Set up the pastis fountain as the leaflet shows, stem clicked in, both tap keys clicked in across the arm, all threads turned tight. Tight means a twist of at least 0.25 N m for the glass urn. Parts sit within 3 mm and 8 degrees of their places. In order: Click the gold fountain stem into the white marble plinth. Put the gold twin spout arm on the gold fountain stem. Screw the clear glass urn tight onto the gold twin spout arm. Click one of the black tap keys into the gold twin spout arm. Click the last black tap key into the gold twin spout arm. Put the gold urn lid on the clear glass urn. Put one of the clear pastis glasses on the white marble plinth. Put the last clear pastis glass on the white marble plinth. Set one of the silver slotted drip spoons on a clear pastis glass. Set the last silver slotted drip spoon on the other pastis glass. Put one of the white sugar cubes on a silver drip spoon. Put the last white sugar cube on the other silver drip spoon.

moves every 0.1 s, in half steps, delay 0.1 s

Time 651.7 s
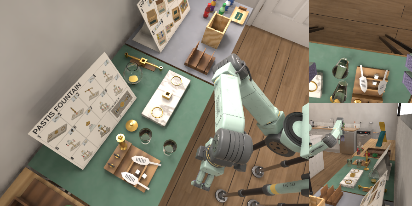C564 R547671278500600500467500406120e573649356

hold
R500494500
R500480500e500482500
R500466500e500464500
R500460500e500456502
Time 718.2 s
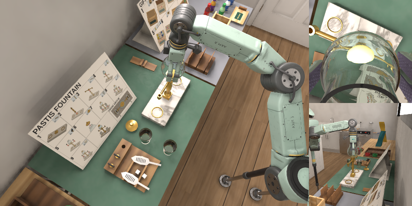C564 R525671373500600500491500400108e606633340

hold
hold
hold
R500500500500476500500
R500500500500432500500
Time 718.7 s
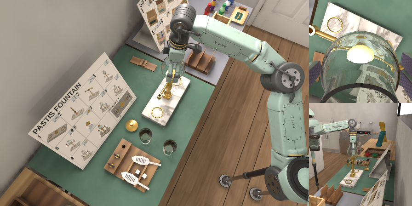C564 R525671373500600500497500400110e606634340

R500500500500400498500
R500500500500390500500
R500500500500388500500
R500500500500390500500
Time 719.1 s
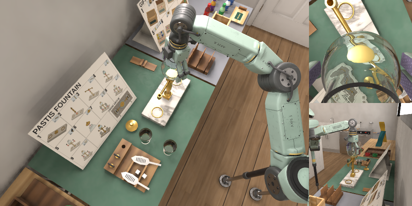C564 R526671373500600500566500425110e606637343

R498500500500386498500
R500500500500388498500
R500500500500386500500
R500500500500390500500
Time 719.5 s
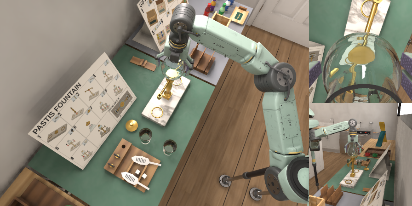C564 R525671373500600500600500497110e605641344

R500500500500388500500
R498502498500388500500
R500502500500388500500
R500500500500388500500
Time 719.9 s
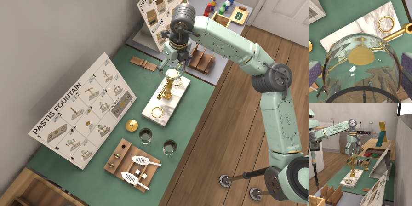C564 R525671373500600500571500570110e605644346

R500498500500386500500
R500500500500390498500
R500500500500388500500
R500502500500390500500
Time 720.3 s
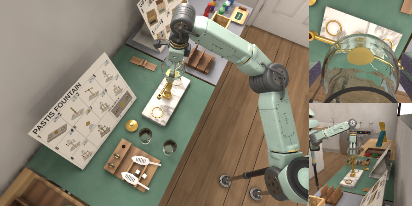C564 R525671373500600500498500600110e604646347

R500500500500388500500
R500500500500390500500
R500500500500414500500
R500500500500456500500
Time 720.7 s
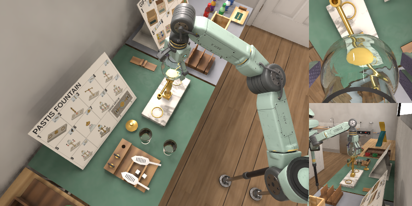C564 R525671373500600500430500572110e603648348

R500500500
hold
R500500500500502500460
R500500500500500500460
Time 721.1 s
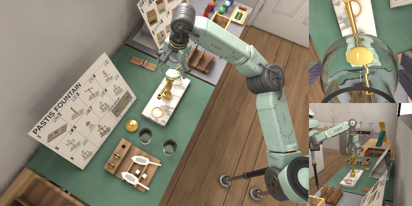C564 R525671373500600500426500568110e603648348

R500500500500500500460
R500500500500500500460
R500500500500500500460
R500500502502500500490
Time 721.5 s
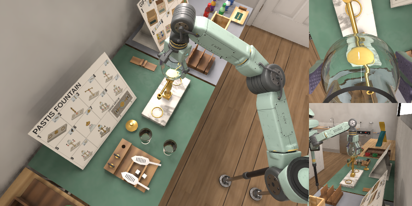C564 R526671373500600499426500568096e603648348

R500500502502500500490
R498502502500500500490
R498502502500524500500
R500502502500568500500
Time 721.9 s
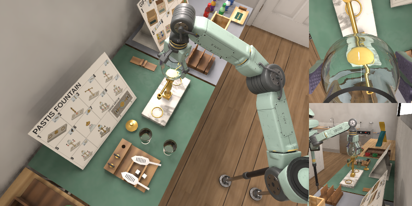C564 R526671373500600500431500572096e603648348

R500502502500598500500
R500502502500608500500
R500502500500612500500
R500500500500610500500
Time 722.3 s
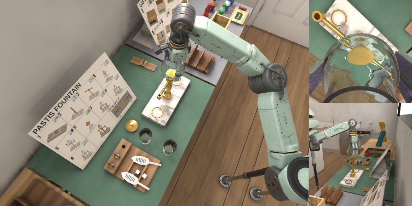C564 R526671373500600500498500600096e604646347

R500500500500610500500e500494498
R498500500500608500500
R498500500500610500500
R498500498500610500500
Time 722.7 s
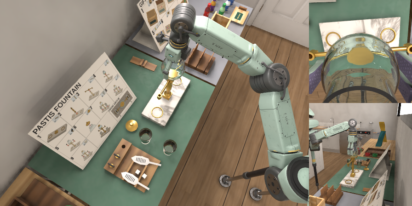C564 R526671373500600500571500570096e604644346

R498500498500584500500
R498500498500546500500
hold
hold
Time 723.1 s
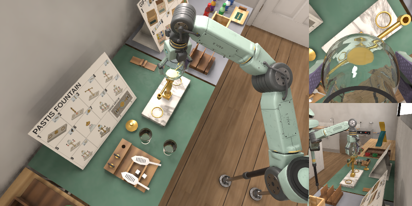C564 R526671373500600500592500539096e605643345

hold
R498500498500532500500
R498500498500558500500
R498500498500546500500
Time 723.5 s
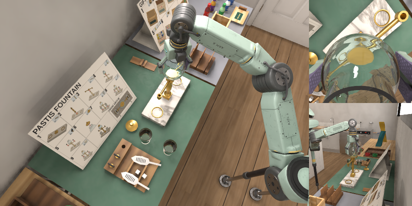C564 R526671373500600500598500520096e605642345

R498500498500520500500
hold
hold
R496500497500506500524
hold
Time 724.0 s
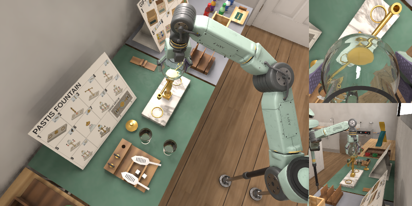C564 R526671373500600500599500514096e605642345

hold
hold
hold
hold
